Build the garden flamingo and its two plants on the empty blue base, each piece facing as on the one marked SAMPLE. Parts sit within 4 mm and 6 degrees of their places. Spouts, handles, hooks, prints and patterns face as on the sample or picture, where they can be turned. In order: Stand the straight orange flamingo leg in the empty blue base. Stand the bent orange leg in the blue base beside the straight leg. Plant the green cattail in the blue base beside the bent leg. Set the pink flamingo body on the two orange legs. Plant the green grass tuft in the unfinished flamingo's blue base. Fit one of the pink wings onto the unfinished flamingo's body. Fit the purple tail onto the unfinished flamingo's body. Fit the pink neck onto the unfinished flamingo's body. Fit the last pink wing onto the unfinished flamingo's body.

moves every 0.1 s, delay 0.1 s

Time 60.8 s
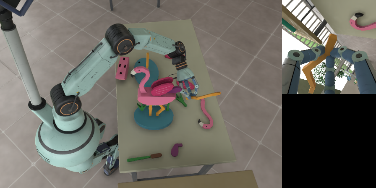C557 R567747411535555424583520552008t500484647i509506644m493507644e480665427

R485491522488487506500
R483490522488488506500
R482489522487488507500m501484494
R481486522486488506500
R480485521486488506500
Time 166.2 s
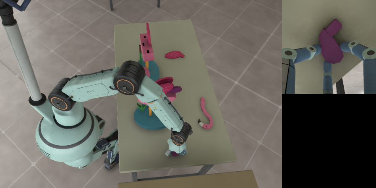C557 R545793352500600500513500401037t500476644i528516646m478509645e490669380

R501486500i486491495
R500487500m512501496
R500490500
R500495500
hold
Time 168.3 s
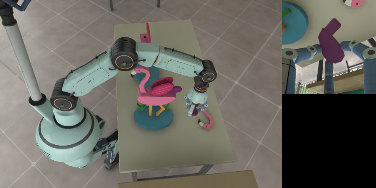C557 R565742391492597477556485418037t500477645i529516646m480512645e485662407

R496462541489489502500i480492492
R491464541488489502500
R486465542487489502500i479492492
R484468542487488502500
R481470542488487502500t501503499
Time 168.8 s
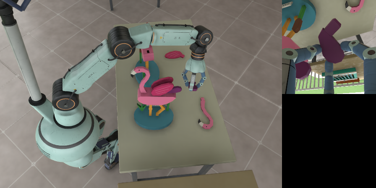C557 R562722414496589455572472437037t500477645i529516646m479512645e480660422

R478473542488487502500t501503499
R475475543488487502500t501503499
R473477543489486502500t501503499
R471478542490486502500t501503499
R469480541491486503500t501503499m513500496
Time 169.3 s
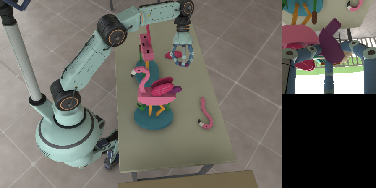C557 R549707437507577437586464465037t500477645i529516646m479512645e469655434

R467480540491486503500t501503499i479492492
R465480539492486502500t501503499
R463481538493485502500t501503499m514500495
R462481537493485503500t501503499
R461481534493486503500t501503499
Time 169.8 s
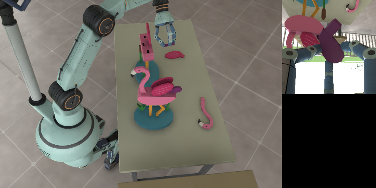C557 R531696459523567430593465496038t500477645i529517646m479512645e455650442

R460481532493486502500t501503499
R458481530493485502500t501503499
R457480529493485502500t501503499
R457480526493484501500t501503499
R456480524492483500500t501503499
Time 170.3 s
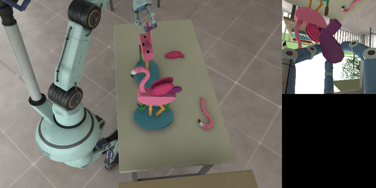C557 R510685477541559430591470527038t500477645i529517646m479512645e441645444

R458481521492483499500t501503499
R462483518492484498500t501503499i479492492
R466485516491484497500t501503499
R471487514491484496500t501503499
R478490512491484495500t501503499
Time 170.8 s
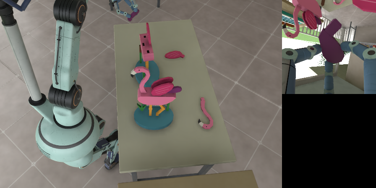C557 R490675488564546439576474559038t500477645i529517646m479512645e430640442

R485493511492485494500t501503499
R491497512492485493500t501503499
R498500512491486492500t501503499
R503503512491486491500t501503499
R508506513491486491500t501503499
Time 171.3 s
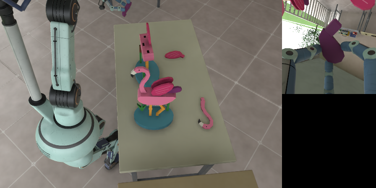C557 R485672495584527453553478582038t500477645i529517646m479512645e426638439

R512509513491485491500t501503499
R514513513490485492500t501503499
R516517513489486493500t501503499
R517521513489486494500t501503499
R518525512489485495500t501503499
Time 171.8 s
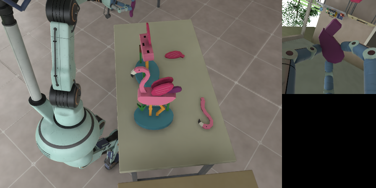C557 R492678503597507475526490596038t500477645i529517646m479512645e427639440

R518528511488485496500t501503499
R518532509488486497500t501503499
R518538507487486499500t501503499
R517543503487487501500t501503499
R515546500488488502500t501503499
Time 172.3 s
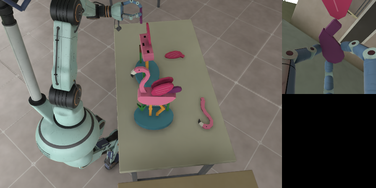C557 R503696508600499501499512599038t500477645i529517646m479512645e431641443

R511542499491491503500t501503499
R506531499495496502500t501503499
R502518499498499501500t501503499
R500508499t501503499
Rt501503499
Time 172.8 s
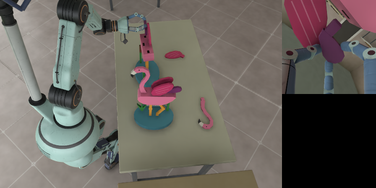C557 R507713508599502512488523596038t500477645i529517646m479512645e434644447

Rt501503499
Rt501503499
R498501500500499500500t501503499
R496505499501498499500t501503499
R496507499t501503499
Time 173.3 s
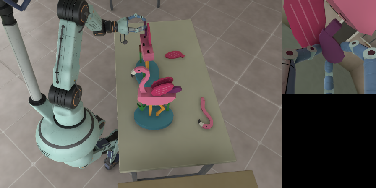C557 R506714508599502513487523596038t500477645i529517646m479512645e434644447

R497507499t501503499
R499506500t501503499
R500505500t501503499
R500504500t501503499
Rt501503499
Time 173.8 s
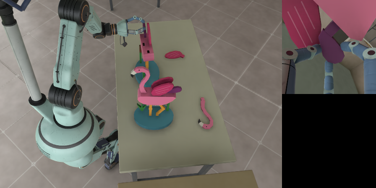C557 R505717508599501513487523596038t500477645i528517646m479512645e434646449

Rt501503499i479492491
Rt501503499
Rt501503499i479492492
R501502500t501503499
R501504501
R501506501
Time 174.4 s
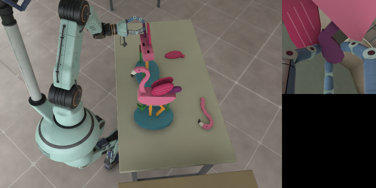C557 R505717508599501513487523596038t500476645i528516646m478512646e434646450

R501507501
R501508501
R501508501
R501508500t501505498m516496494
R501509499
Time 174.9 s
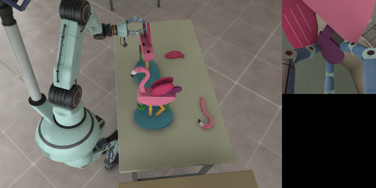C557 R505719509599501513487523596040t500474646i527516646m477515646e435648452

R501510499
R501511499t501507498i479494492m516494494
R501511499t500511496i484491494m515489493
R501512499
R502514498
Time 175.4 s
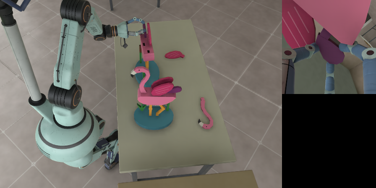C557 R505721509599500514487524596042t500472646i527514646m476516646e435649453

R502515498
R502516498
R502517498
R502517498
hold
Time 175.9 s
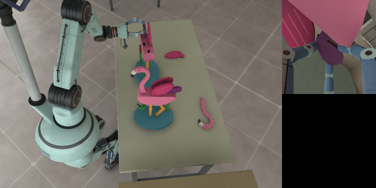C557 R505722509599499514487525596044t500468647i523513645m472517647e436650454

hold
R502515498
hold
R502514498501500504500
R502514498500500504500
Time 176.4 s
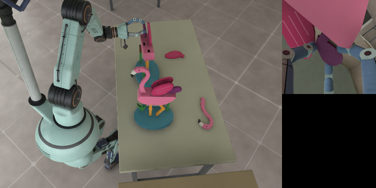C557 R505722509599499514487525596045t500468647i522513645m471516647e436650454

R502515499500501504500
R502515499499501504500
R502517498
R502518498
R502520498
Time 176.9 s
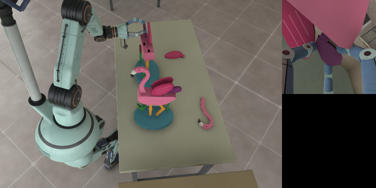C557 R505723509599500514487527595045t500467647i520513644m469516647e436650454

R502521498
R502520498
hold
Ri497494498
hold
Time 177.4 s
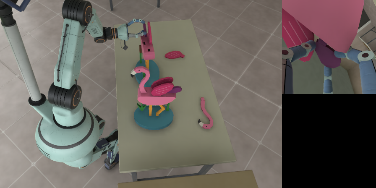C557 R505725509599500513487527595049t500464648i512513641m461519648e436652456

hold
hold
R499510498t500517495i500496499m526488493
R497508499499500502500t500507499i500498500m510495499
R496506499499500501500t500499500i501500500m499500500
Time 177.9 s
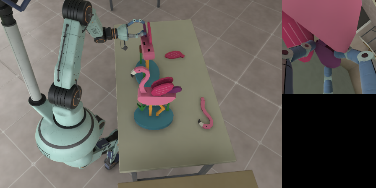C557 R505725509599500513487526596050t500463648i512513641m460519648e436651456

R495504500500500501500t500497500i503501500m498502500
R495500500i504501501m499503500
R495497500500500500500
hold
Ri504502501m503499500
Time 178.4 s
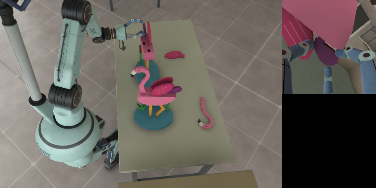C557 R502725509599500514487526596056t500459648i514514642m457522649e435651455

R500500500t500502499i512504503m507497499
Rt500503499i514504504m509497499
Ri512503503m508498498
Ri508501502
hold
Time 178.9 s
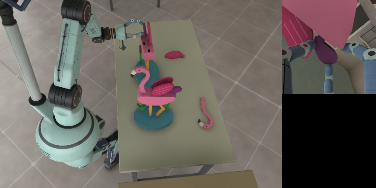C557 R502725509599500514487526596058t500462647i529519646m465519647e435651455

R499501500i502500500
R491500498m503499500
R483497497502502500500
R484490497507506500500
R489484497511510500500t500507499i496497500m506497499
